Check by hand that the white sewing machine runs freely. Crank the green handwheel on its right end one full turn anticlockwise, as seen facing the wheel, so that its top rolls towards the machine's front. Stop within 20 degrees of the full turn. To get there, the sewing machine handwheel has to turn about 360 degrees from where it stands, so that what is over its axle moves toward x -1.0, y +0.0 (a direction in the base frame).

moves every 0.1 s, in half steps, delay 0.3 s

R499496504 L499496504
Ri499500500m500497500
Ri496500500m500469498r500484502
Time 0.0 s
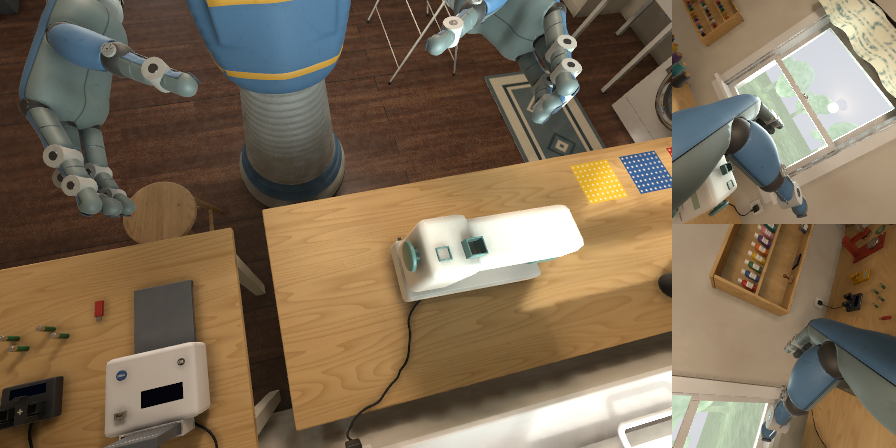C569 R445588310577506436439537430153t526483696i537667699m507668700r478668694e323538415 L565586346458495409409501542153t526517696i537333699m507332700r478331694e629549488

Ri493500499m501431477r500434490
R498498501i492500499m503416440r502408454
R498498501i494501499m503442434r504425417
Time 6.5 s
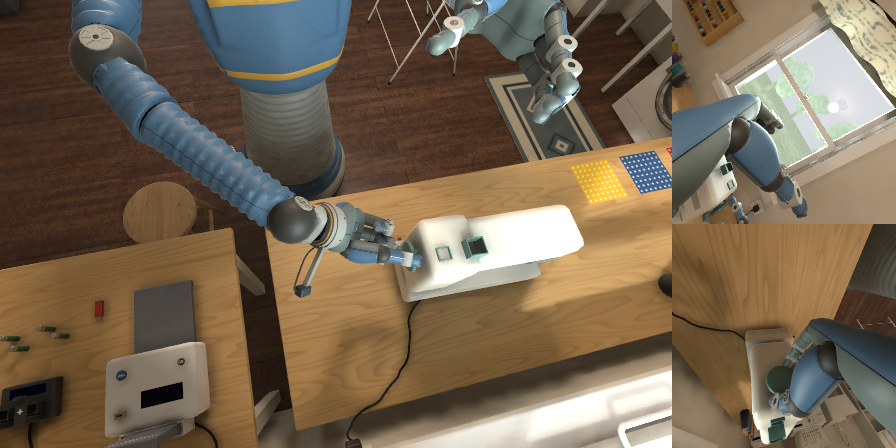C569 R551680301596520482491588547041t527528698i527619700m511569616r481565603e409611368 L565586346458495409409501542153t526517696i537333699m507332700r478331694e629549488

R496504499438490484500t501513498m500500495r500501496
R496506499422488482500m500500495r500501496e443522496
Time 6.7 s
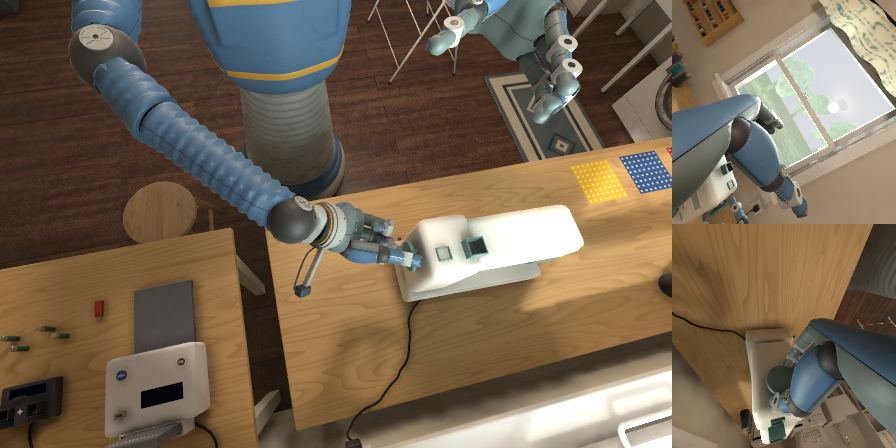C569 R551680301596520482491588547040t526528698i526619700m511569612r481565599e409611368 L565586346458495409409501542153t526517696i537333699m507332700r478331694e629549488

R496506499414488482500m500500495r500501496
R497504497411488483500
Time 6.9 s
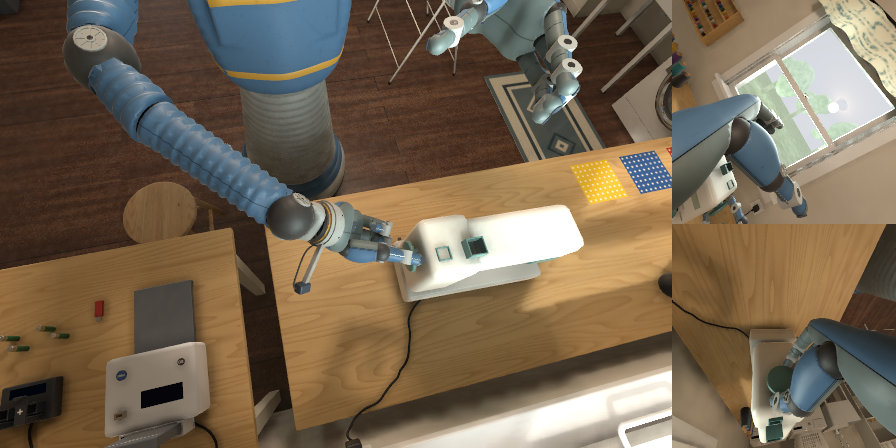C569 R551680301597517482491591541040t526529698i526620700m511569610r481565597e406611368 L565586346458495410409501542153t526517696i537333699m507332700r478331694e629549488

R497504497411488483500m500502497r500502497
R499502498413490486500
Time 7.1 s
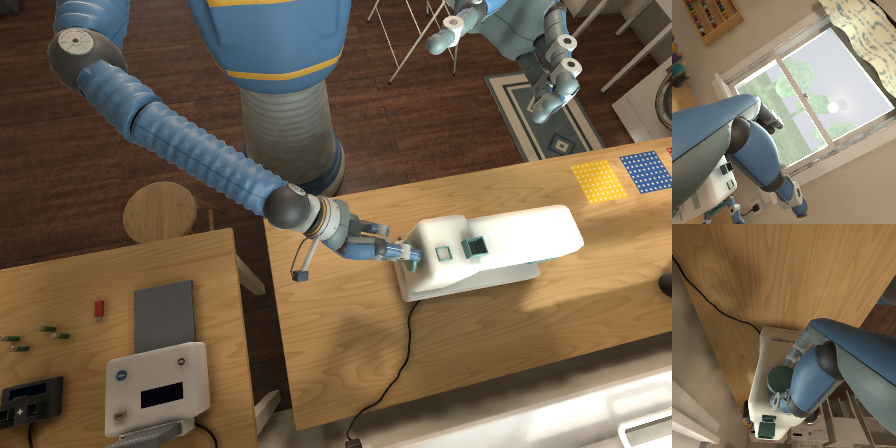C569 R551680301598506483496599516040t525528698i526620700m511569606r481566594e400612367 L565586346458495410409501542153t526517696i537333699m507332700r478331694e629549488

R500500500415490486500e535482499
R498496499418492489500e552476499
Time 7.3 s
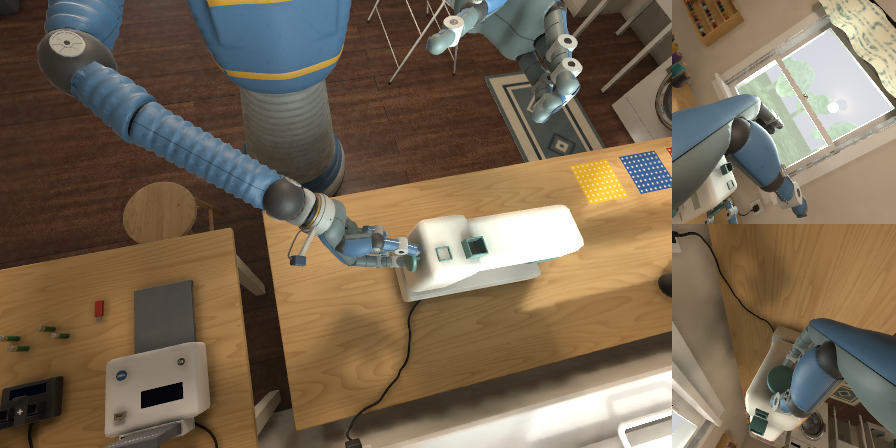C569 R551681301599498486501600492040t525528698i526619700m511570603r481567592e396613367 L565586346458495409409501542153t526517696i537333699m507332700r478331694e629549488

R498496499418494489500
R499494498416496490500
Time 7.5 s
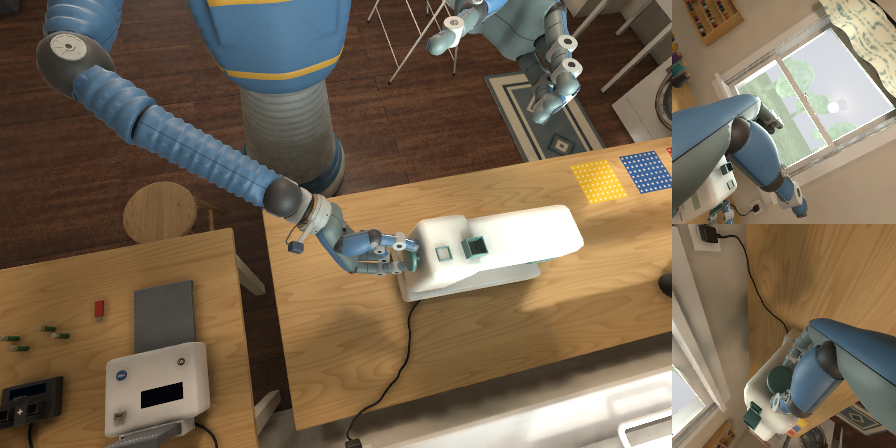C569 R551681300599490490506594468042t525527698i526618700m511571602r481568590e394614367 L565586346458495409409501542153t526517696i537333699m507332700r478331694e629549488

R499494498412496489500
R499494498410498489500
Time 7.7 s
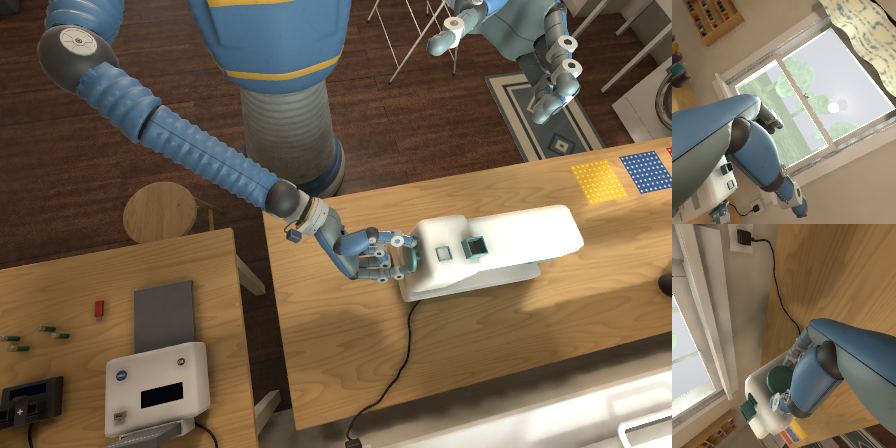C569 R551681300599485496511584447042t526527698i526618700m511571602r481568590e397611367 L565586346458495409409501542153t526517696i537333699m507332700r478331694e629549488

R499494498410498489500
R499492498410500489500
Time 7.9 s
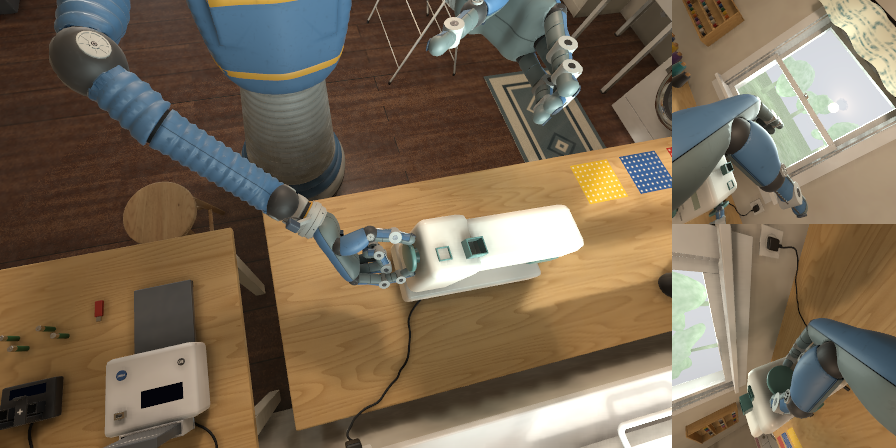C569 R551681300598482502514569429041t526527698i526618700m511571602r481568590e401611367 L565586346458495409409501542153t526517696i537333699m507332700r478331694e629549488

R498492499418500489500
R498492501430500490500
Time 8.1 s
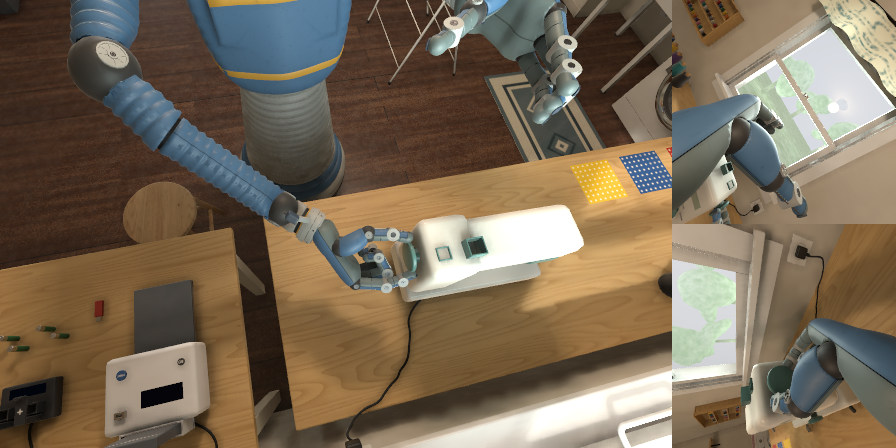C569 R551681300598480507516555418041t525527698i526618700m511571602r481568590e404616368 L565586346458495409409501542153t526517696i537333699m507332700r478331694e629549488

R497494503451502491500
R499494504
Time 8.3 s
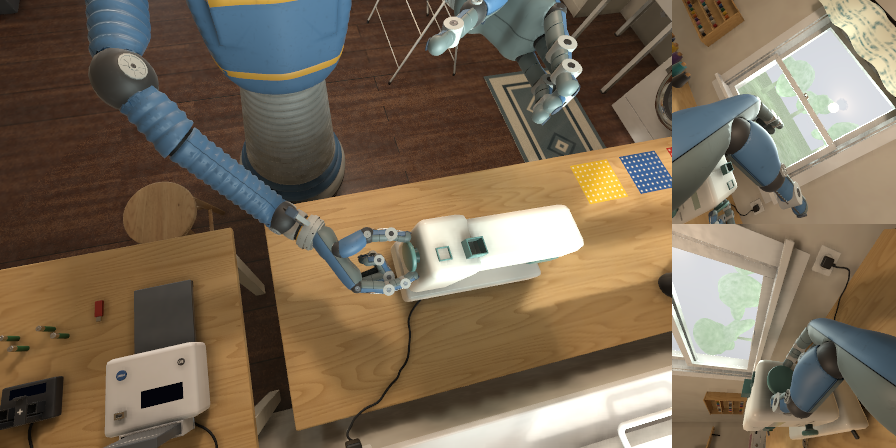C569 R551681299597480514519526405041t525527698i526618700m511571602r481568590e408623370 L565586346458495409409501542153t526517696i537333699m507332700r478331694e629549488

hold
hold
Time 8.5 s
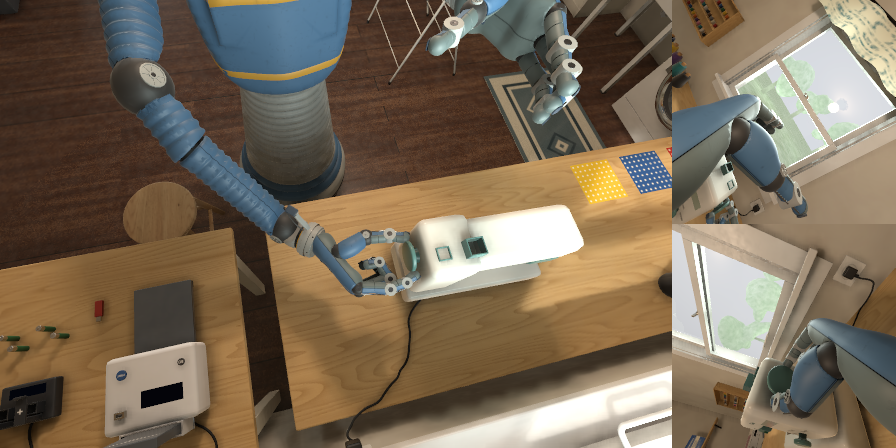C569 R551681299596481519520506402041t525528698i526618700m511571602r481568590e413630372 L565586346458495409409501542153t526517696i537333699m507332700r478331694e629549488

hold
hold
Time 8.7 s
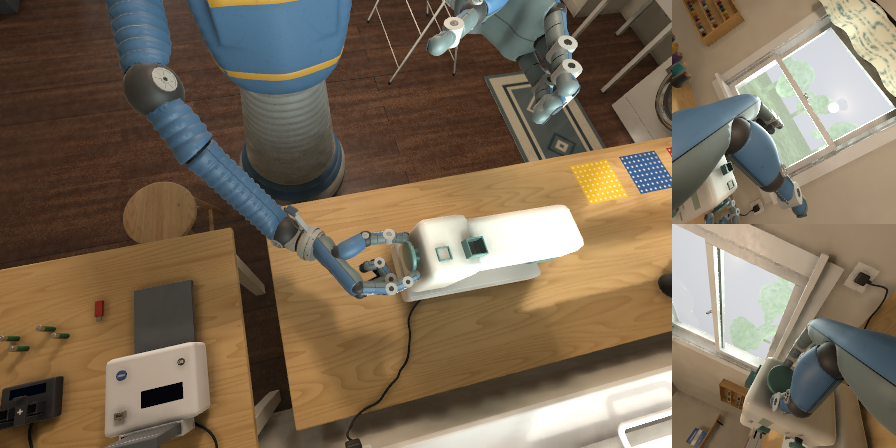C569 R551681299596481520520498402041t525528698i526619700m511571602r481568590e416634374 L565586346458495409409501542153t526517696i537333699m507332700r478331694e629549488

Rt502509499i501490499
Rt500502500i500498500
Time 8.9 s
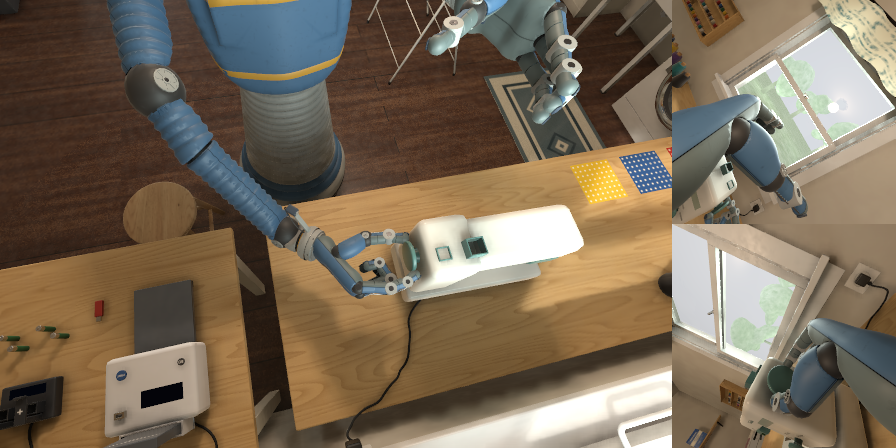C569 R551681299596481519519497402041t525528698i526619700m511571602r481568590e416635374 L565586346458495409409501542153t526517696i537333699m507332700r478331694e629549488

Rt500499500i500501500
Rt500497500i500502500
Rt500496500i500503500
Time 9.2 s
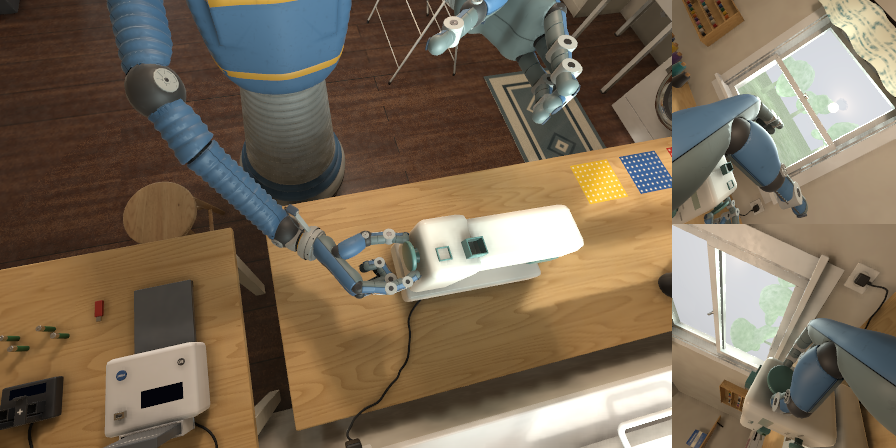C569 R551681299596481519519498402041t525528698i526619700m511571602r481568590e416635375 L565586346458495409409501542153t526517696i537333699m507332700r478331694e629549488

R497496503t500495500i500504500m500500502r500499502
Rt501494500i500507500m500499509r500498508
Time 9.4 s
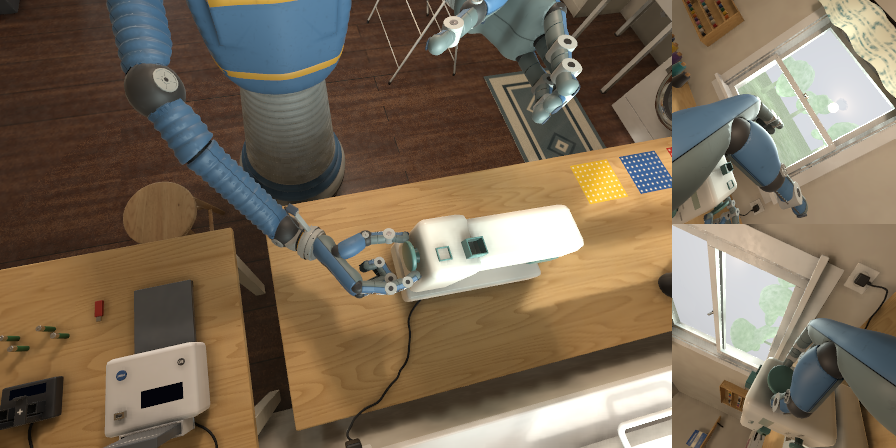C569 R551681300596481519519498402043t525527698i526621700m511571602r481568590e416635375 L565586346458495409409501542153t526517696i537333699m507332700r478331694e629549488

Rt501497500i500505500m500500509r500496510
R496496501m500500510r500498510
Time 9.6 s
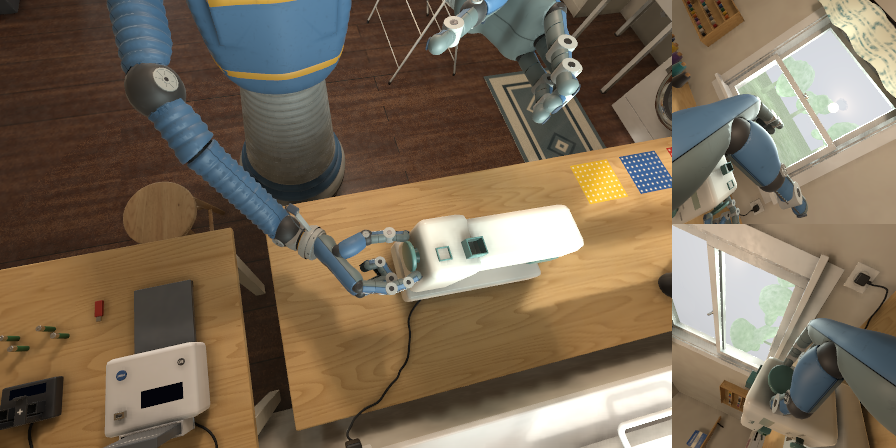C569 R552680300596481519519498402047t525524698i526623700m511571602r481568590e416635375 L565586346458495409409501542153t526517696i537333699m507332700r478331694e629549488

Rm500499508r500499507
R497496503506500502500t500501500m500499507r500500505
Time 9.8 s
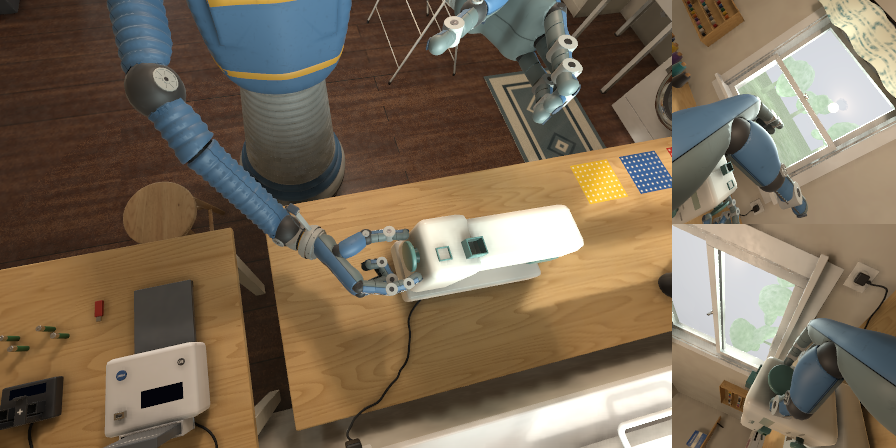C569 R551681300596480519519498402052t526521698i526627700m511570608r482566596e416635374 L565586346458495409409501542153t526517696i537333699m507332700r478331694e629549488

R497498505528500503500r500500503
R496496507552500505500
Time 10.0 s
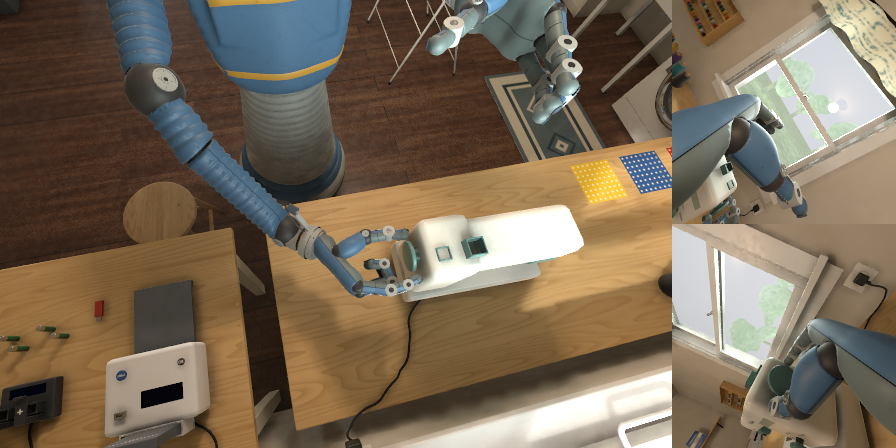C569 R551680299596480519519498402053t526520698i526628700m511571614r482564602e416635374 L565586346458495409409501542153t526517696i537333699m507332700r478331694e629549488

R496496507575502507500
R495496511586500510500m500500501
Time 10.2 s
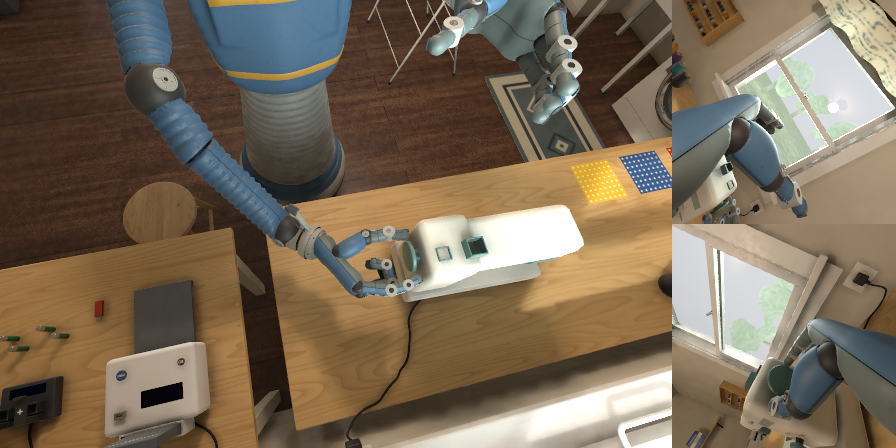C569 R551681300596481519519500402052t526521698i526628700m511570618r481564605e416635374 L565586346458495409409501542153t526517696i537333699m507332700r478331694e629549488

R496496514592502512500
R496494514594500512500
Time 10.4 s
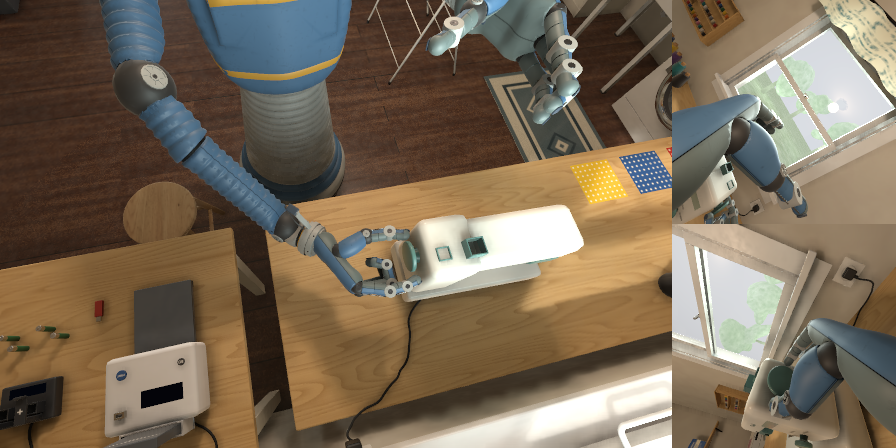C569 R551681299597479515518515403052t526521698i526628700m511570619r481564606e413631373 L565586346458495410409501542153t526517696i537333699m507332700r478331694e629549488

R496492514596502513500
R498490514594502512500
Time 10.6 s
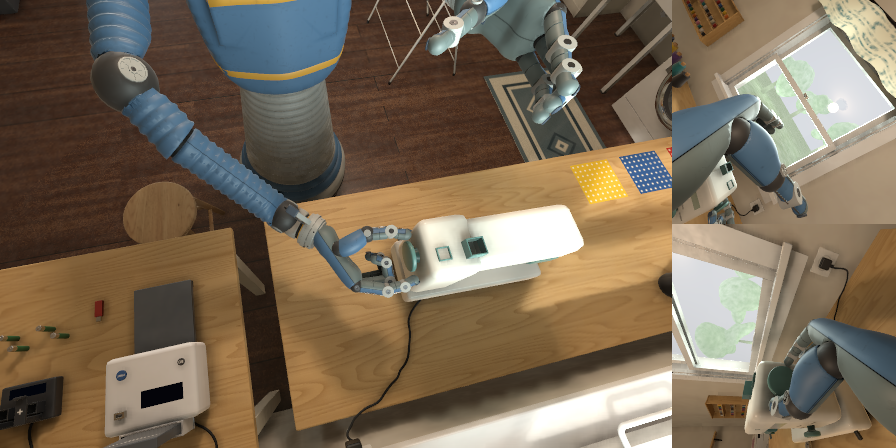C569 R551681299597478509517538409052t526521698i526628700m511570620r481564606e407625370 L565586346458495410409501542153t526517696i537333699m507332700r478331694e629549488

R498488514593504514500
R499488512591504515500e459528500
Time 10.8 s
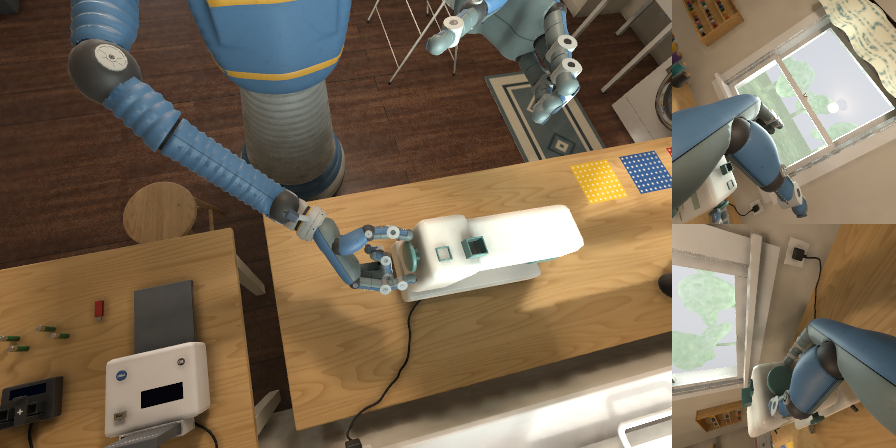C569 R551681300598479502515561422052t526521698i526628700m511570620r481564606e403618368 L565586346458495410409501542153t526517696i537333699m507332700r478331694e629549488

R496484509591506517500e464548503
R495482511591506517500e489550503
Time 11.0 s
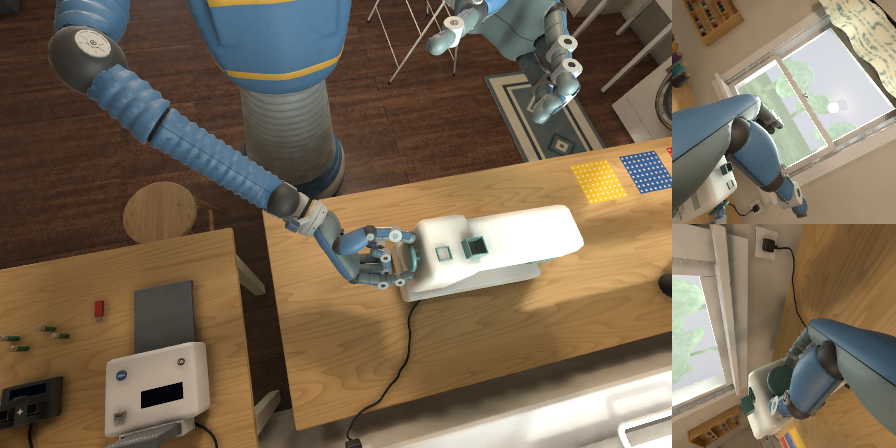C569 R551681300598482496512580441052t526521698i526628700m511570620r481564606e401611367 L565586346458495409409501542153t526517696i537333699m507332700r478331694e629549488

R496484514591508515500e517536505
R499482510589510515500e550520505
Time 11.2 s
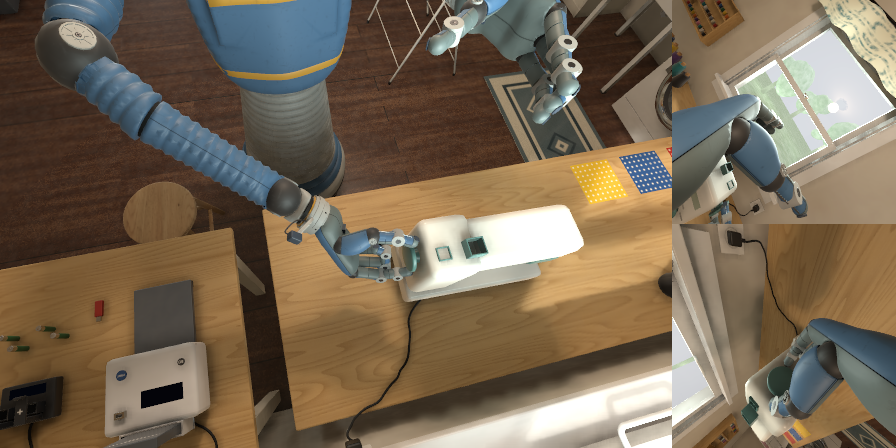C569 R551681299599489490507593463052t526521698i526629700m511570620r481564606e398608367 L565586346458495409409501542153t526517696i537333699m507332700r478331694e629549488

R502484509585510514500e573514507
R502484507577510514500
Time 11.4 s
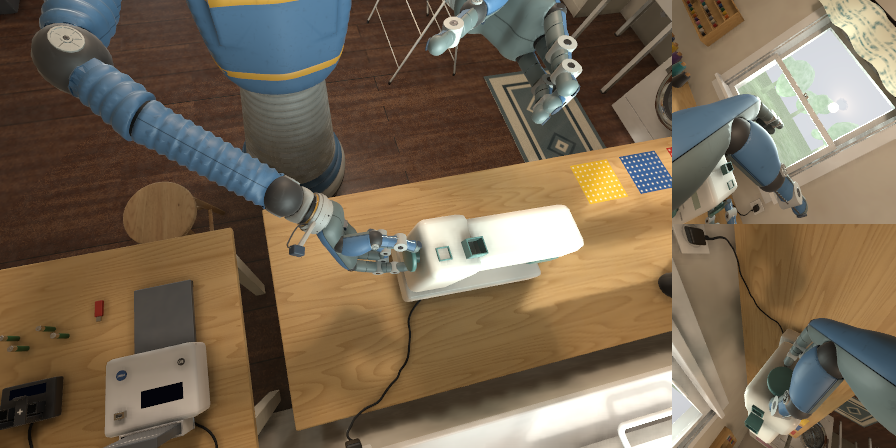C569 R551681300599497486501599487052t526521698i526629700m511570620r481564606e395610367 L565586346458495410409501542153t526517696i537333699m507332700r478331694e629549488

R501484502561510512500
R501488504545508510500t500505500i500495500
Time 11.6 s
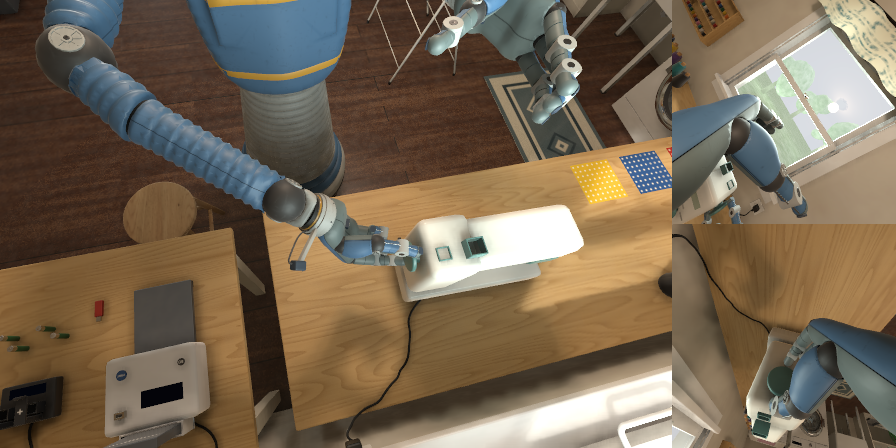C569 R551681301598506483496599512052t526521698i526629700m511570620r481564606e397610367 L565586346458495409409501542153t526517696i537333699m507332700r478331694e629549488

Rt501512500i501488500
Rt501512500i501488500
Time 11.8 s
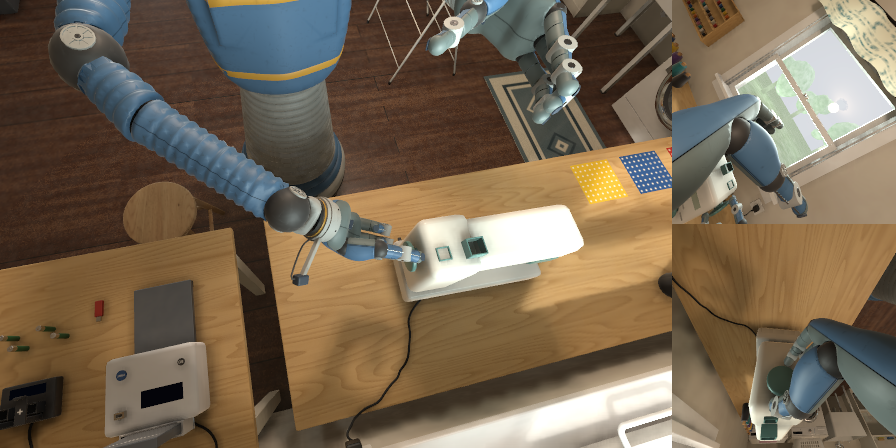C569 R551680301597514482493594534052t526521698i526629700m511570620r481564606e402610367 L565586346458495409409501542153t526517696i537333699m507332700r478331694e629549488

R496498499502502501500t500509500i500494500
Rt500501500i500496499m500500499
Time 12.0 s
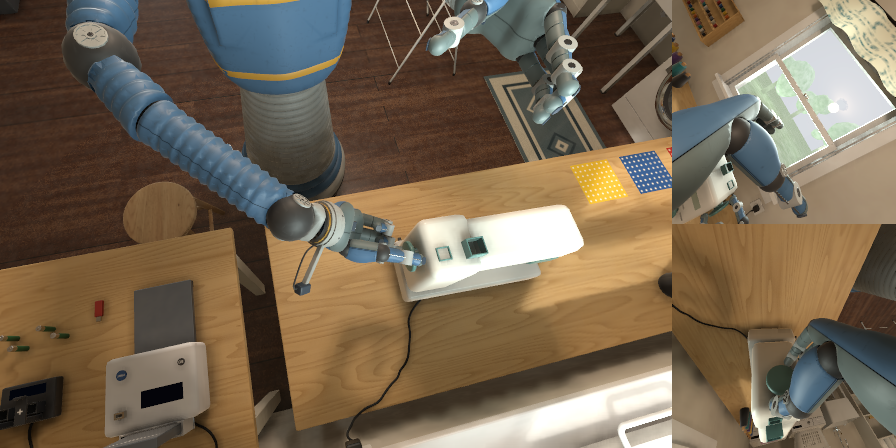C569 R551679301597519482491589546048t526524698i526625700m511570620r481564606e407610368 L565586346458495409409501542153t526517696i537333699m507332700r478331694e629549488

Rt501506499i501491498m500500495r500501496
R498498501t502511498i502486498m500499495r500500495
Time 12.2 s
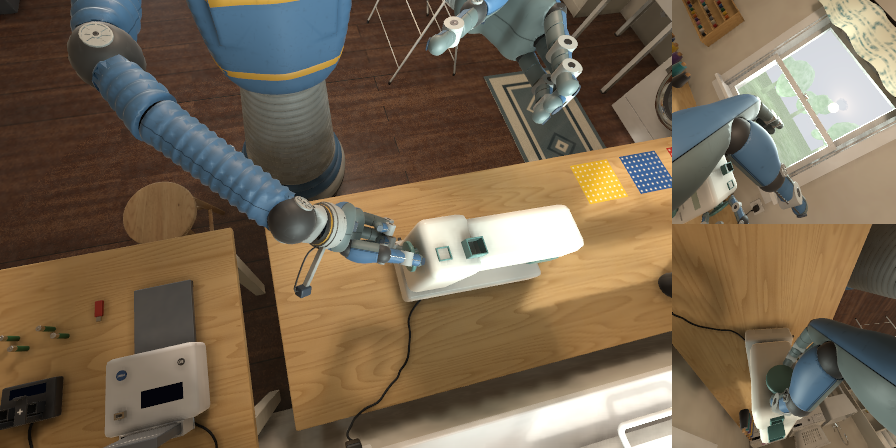C569 R551679301596520482491587548041t526528698i526621700m511570620r481564606e409610368 L565586346458495409409501542153t526517696i537333699m507332700r478331694e629549488

Rm500499495r500500495
R496498501494498498500t502514498i502485498m500500495r500500495
